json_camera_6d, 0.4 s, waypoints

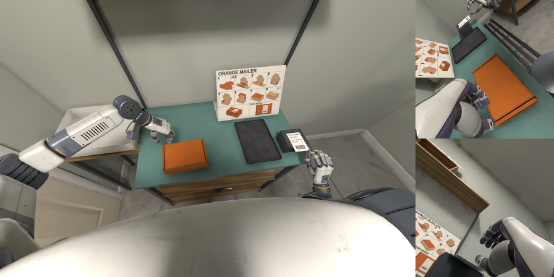R 497 79 681, -13 -79 59, -1 -60 -80, 22, tips 15 28 124, 21 65 125, 4 66 125, -12 66 121, -28 68 109. L -211 10 651, -20 56 80, -96 4 -27, 26, tips 15 -26 125, 21 -67 126, 4 -67 126, -12 -67 121, -27 -69 109. Base. Head -9 57. Camera 1566, 0 -54 -84
{"right": {"position": [0.497, 0.079, 0.681], "rotation": [-0.992, 0.110, -0.065, -0.014, -0.598, -0.801], "gripper": 0.022, "thumb": [0.015, 0.028, 0.124], "index": [0.021, 0.065, 0.125], "middle": [0.004, 0.066, 0.125], "ring": [-0.012, 0.066, 0.121], "little": [-0.028, 0.068, 0.109]}, "left": {"position": [-0.211, 0.010, 0.651], "rotation": [0.186, 0.827, -0.531, -0.962, 0.043, -0.270], "gripper": 0.026, "thumb": [0.015, -0.026, 0.125], "index": [0.021, -0.067, 0.126], "middle": [0.004, -0.067, 0.126], "ring": [-0.012, -0.067, 0.121], "little": [-0.027, -0.069, 0.109]}, "base": [0.000, 0.000, 0.000], "head": [-0.151, 1.001]}

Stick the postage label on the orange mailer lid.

{"right": {"position": [0.497, 0.092, 0.701], "rotation": [-0.992, 0.110, -0.066, -0.013, -0.601, -0.799], "gripper": 0.022, "thumb": [0.015, 0.028, 0.124], "index": [0.021, 0.065, 0.125], "middle": [0.004, 0.066, 0.125], "ring": [-0.012, 0.066, 0.121], "little": [-0.027, 0.068, 0.109]}, "left": {"position": [-0.211, 0.023, 0.670], "rotation": [0.186, 0.826, -0.531, -0.962, 0.043, -0.270], "gripper": 0.026, "thumb": [0.015, -0.026, 0.125], "index": [0.021, -0.067, 0.125], "middle": [0.004, -0.067, 0.126], "ring": [-0.012, -0.068, 0.121], "little": [-0.027, -0.069, 0.109]}, "base": [0.000, 0.000, 0.000], "head": [-0.150, 1.000]}
